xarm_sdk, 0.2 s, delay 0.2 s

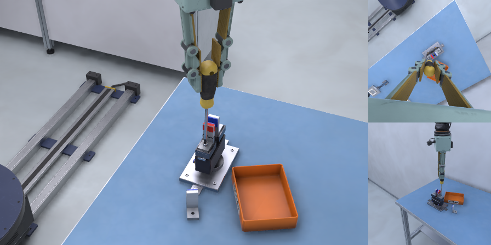R 952 -34 267, 0 0 -100, 68 73 0, 30. Camera 1259 -827 881, -31 69 -65, 92 40 -1
arm.set_servo_cartesian([952.1, -34.4, 267.3, -179.8, 0.2, 136.9])
arm.set_gripper_position(147)

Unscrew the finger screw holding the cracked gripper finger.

arm.set_servo_cartesian([949.5, -37.4, 264.3, -179.8, 0.0, 174.8])
arm.set_gripper_position(0)
